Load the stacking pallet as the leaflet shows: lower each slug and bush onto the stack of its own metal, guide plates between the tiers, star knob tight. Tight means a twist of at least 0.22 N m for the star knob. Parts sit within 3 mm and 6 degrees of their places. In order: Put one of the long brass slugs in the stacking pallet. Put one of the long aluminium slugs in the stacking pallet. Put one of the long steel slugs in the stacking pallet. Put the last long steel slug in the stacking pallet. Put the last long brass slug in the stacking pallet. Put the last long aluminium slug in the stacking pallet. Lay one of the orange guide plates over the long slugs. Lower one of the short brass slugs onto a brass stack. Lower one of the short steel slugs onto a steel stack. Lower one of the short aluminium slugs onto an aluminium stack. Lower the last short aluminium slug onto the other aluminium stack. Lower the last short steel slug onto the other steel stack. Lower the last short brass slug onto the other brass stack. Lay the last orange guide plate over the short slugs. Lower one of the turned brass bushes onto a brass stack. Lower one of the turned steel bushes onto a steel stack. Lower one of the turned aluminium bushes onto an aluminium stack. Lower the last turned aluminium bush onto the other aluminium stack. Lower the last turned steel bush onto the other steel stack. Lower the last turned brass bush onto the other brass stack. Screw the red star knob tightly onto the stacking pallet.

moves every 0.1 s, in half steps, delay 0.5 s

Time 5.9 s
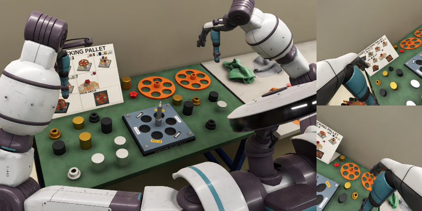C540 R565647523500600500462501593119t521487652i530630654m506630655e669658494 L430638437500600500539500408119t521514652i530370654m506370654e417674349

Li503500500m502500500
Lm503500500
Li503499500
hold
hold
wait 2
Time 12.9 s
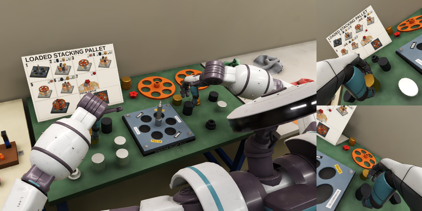C540 R553713521500600500462500593062t521517653i534599655m509600654e677682490 L450710458500600501549500413041t521472653i533411655m508411654e419690335

L610496523499490502500e513454607
L610504523500490500500e517446605
L607508520498490499500e519442601
L600510519498490499500e527438600
L587510517500492500500e529442587
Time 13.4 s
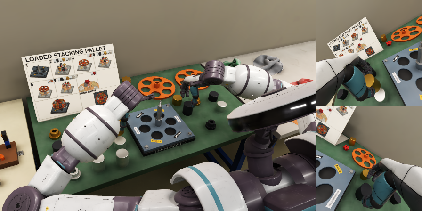C540 R553714521500600500462500593062t521517653i534599655m509600654e677682490 L478703463500600501558500418041t521472653i534412655m508411655e423695366

L569510512500494500500e525452567
L544510506e517466543
L522508503e507476519
L507506500e498480503
L500500500e497480498
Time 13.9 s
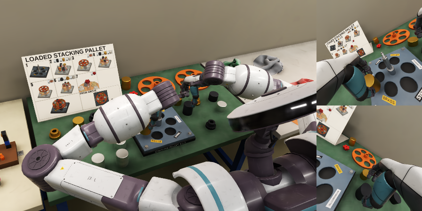C540 R553714521500600500462500593062t521517653i534599655m509600654e677682490 L506707469500600500565500424041t521472653i534412655m508411655e430680392

L499498497e498484496
L500492500501498498500e499488497
L501494498e500496500
L500494500500500500500e499498502
Le500498500
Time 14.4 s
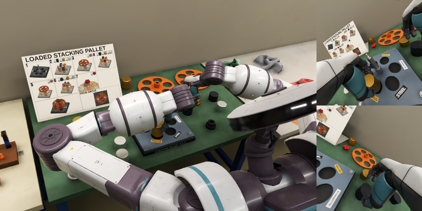C540 R553714521500600500462500593062t521517653i534599655m509600654e677682490 L514711471499600500567500426041t521472653i534412655m508411655e432674398

hold
hold
L502496497e499492502
L501496498e497484501
L500498500e497478498
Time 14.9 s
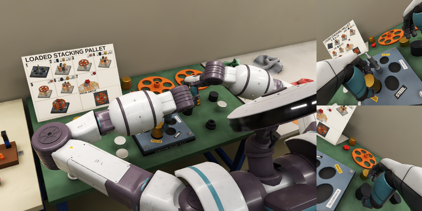C540 R554714521500600500462500593062t521517653i534599655m509600654e677682490 L514711471500600500567500426041t521472653i534412655m508411655e432673398

L500500500e497478498
L501502498e498478499
L501504498e498480499
L500500500e498478499
L500502500e498480499
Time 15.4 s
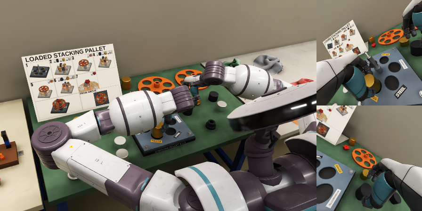C540 R554714521500600500462500593062t521517653i534599655m509600654e677682490 L514712471500600500567500426041t521472653i534412655m508411655e431670397

L500502500e499484497
L501502498e501492498
L501504498
L501506498
L500502500
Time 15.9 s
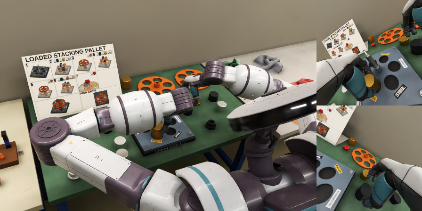C540 R554714521500600500462500593062t521517653i534599655m509600654e677683490 L514714471500600500567500426041t521472653i534412655m508411655e431666397

hold
hold
L500506500t502483496i499508498m500508497
L500504500t500501500i500501500m500501500
Li500499500m500499500
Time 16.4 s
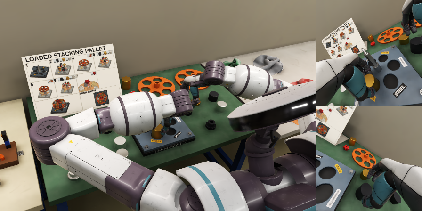C540 R554714521500600500462500593062t521517653i534599655m509600654e677682490 L514716471500600501567500426041t521473653i534412654m508411654e431666397

L500502500
L500500500t500499500i500499500m500499500
L500498500t500501500i500499500m500499500
L500488500t500504500i500495500m500495500
L498476499t500506500i500493500m501493500
L494466494500502500500t500504500i500496500m501495500e494476491
L486460488500506500500t501501500m501499500
L466464475500516500500
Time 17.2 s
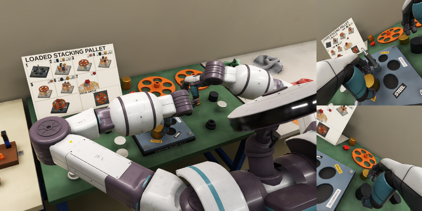C540 R554714521500600500462500593062t521517653i534599655m509600654e677682490 L514716471500600500567500426045t521475653i534410655m508409654e431666397

L446472459498526499500
L428482445500534500500m500501500e447496356
L419486441500538500500e451496333
L417492437501538498500e460502315
L417496437499538497500e474506312
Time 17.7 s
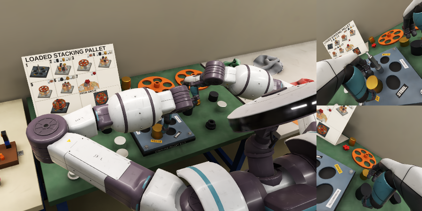C540 R554714521500600500462500593062t521517653i534599655m509600654e677682490 L513709470500600501566501425056t521480653i534404655m509403655e430662394

L417498437499540497500e490510316
L416500439501540498500e504506320
L414504438501540498500
L416506439501538498500
L418510438499538497500
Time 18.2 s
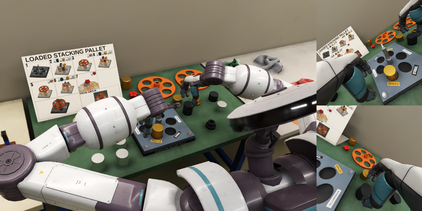C540 R554714521500600500462500593062t521517653i534599655m509600654e677682490 L492704454499600500537500407054t522479653i534404655m509405655e416661347

L419514441498536499500
L430524451500532500500
L446530462500524500500
L468530479498514499500
L488526492
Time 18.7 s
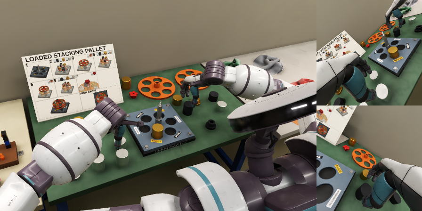C540 R554713521500600500462500593062t521517653i534599655m509600654e677682490 L470705438499600501500501400054t522479653i534404655m509405655e421662305

hold
hold
L500500500
hold
L500502500t500502500i500498500m500498500
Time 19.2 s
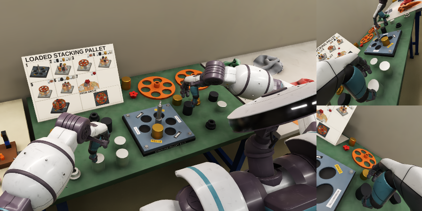C540 R554713520500600500462500593062t521517653i534599655m509600654e677682490 L457711427500600501478500402054t522479653i534404655m509405655e426661292

L502506501t500504500i500496500m500496500
L503512499
L501520498i500498500
L498526499
L500528500
L500522500
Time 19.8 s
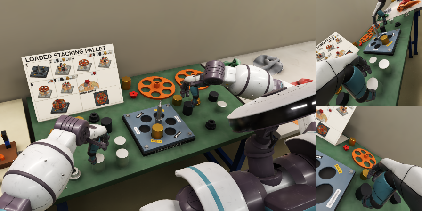C540 R554714521500600500462500593062t521517653i534599655m509600654e677682490 L456713427500600500478500402056t521480653i534404655m509404655e426662292

L500514500
L500508500
L500504500
hold
hold
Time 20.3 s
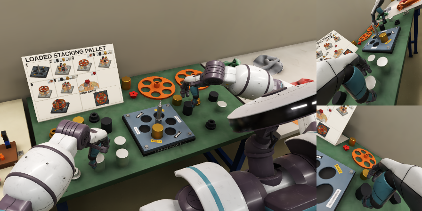C540 R554714521500600500462500593062t521517653i534599655m509600654e677682490 L457719427500600500478500402062t521483653i534401655m509401655e426662291

Lt500496500i500504500m500504500
Lt500492500i500507500m500507500
Lt500489500i500510500m500510500
Lt500489500i500511500m500511500
Lt500498500i500501500m500501500
Lt501490498i499503499m500504498
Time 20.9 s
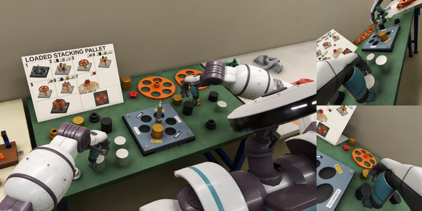C540 R554714521500600500462500593062t521517653i534599655m509600654e677682490 L456720427500600500478500402061t521483653i534402655m509401655e426662291

Lt502477494i498508498m499509496
Lt503469492i498513497m499514495
L500494500t502472492
L500486500t502469491i499518496m500518495
L502476508
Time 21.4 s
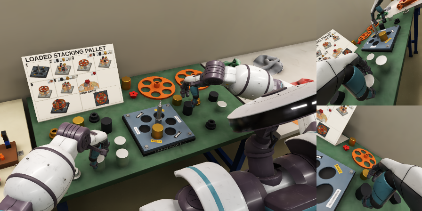C540 R554714521500600500462500593062t521517653i534599655m509600654e677682490 L456720427500600500478500402044t522475653i534410655m509409655e426662291

L505466525
L508458546
L509454566
L515452582
L522456589e471500605
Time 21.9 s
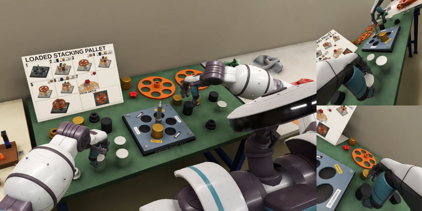C540 R554713521500600500462500593062t521517653i534599655m509600654e677682490 L457718428500600500478500402040t522472653i534412654m509410654e426662292

L534464590e476492609
L547470589
L564482581
L575492574
L582502564t501468490i498516496
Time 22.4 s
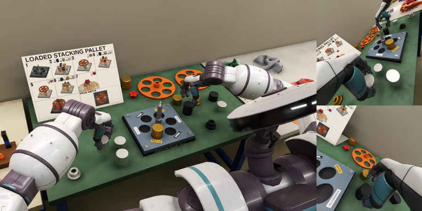C540 R553714521500600500462500593062t521517653i534599655m509600654e677682490 L460707446500600499478500402040t522472653i534412654m509411655e419663313

L587508558
L587514550e509500595
L584516547e510498586
L573516539e512502575
L558518529e510504557
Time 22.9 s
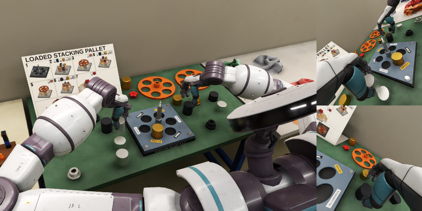C540 R554714521500600500462500593062t521517653i534599655m509600654e677682490 L477703467500600499478499402040t522472653i534412654m509411655e416662343

L537516520e508508539
L518512509e503508517
L504510501e502506504
L500504500e498502496
L500504500
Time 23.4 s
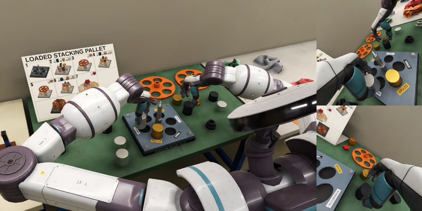C540 R554714521500600500462500593062t521517653i534599655m509600654e677682490 L498708479500600499478499402040t522472653i534412654m509410655e419663365

L500500500
hold
hold
hold
R500502500 L501500498
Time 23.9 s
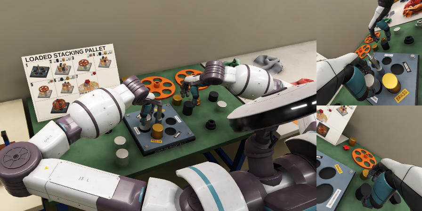C540 R554714521500600500462500593062t521517653i534599655m509600654e677682490 L500711481500600500478500402040t522472653i534412654m509410655e419664367

R500506500 L501500496
R501510498 L501502496
R501510498 L501504498
R500510500 L501504498
R500510500 L500506500
R501510498 L500506500
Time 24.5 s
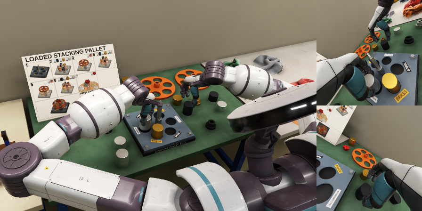C540 R554714521500600500462500593062t521517653i534599655m509600654e677683490 L500711480500600500478500402040t522472653i534412654m509410655e419664367

R501510498 L500506500
R500512500 L500506500
R500512500 L500506500
R500510500 L500506500
R500510500 L501506498
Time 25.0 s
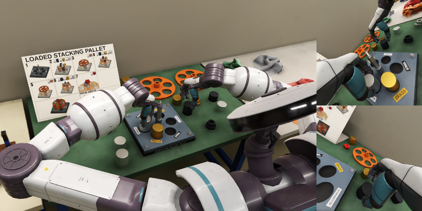C540 R554717520500600500462500593062t521517653i534599655m509600654e677684489 L500713480500600500478500402040t522472653i534412654m509410655e419665367

R500512500 L501506498
R500512500 L500506500
R500508500 L500504500
hold
hold
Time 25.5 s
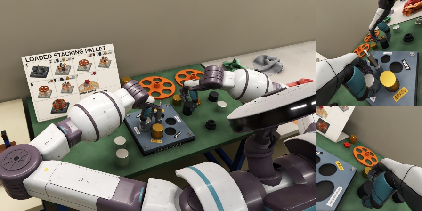C540 R554720521500600500462500593062t521517653i534599655m509600654e677685489 L500715480500600500478500402040t522472653i534412654m509410655e419666367

hold
Rt500503500i500496500m500497500 Lt500484496i499508498m500509497
Rt500507500i500493500m500493500 Lt499500500i500501500m500501500
Rt500510500i500490500m500490500 L500500500t500501500i500499500m500499500
Rt500511500i500489500m500489500
Rt500501500i500499500m500499500 L498498499t501500500i500499500m500499500
Rt501511498i499496499m500495498 L498496499i500499500m500499500
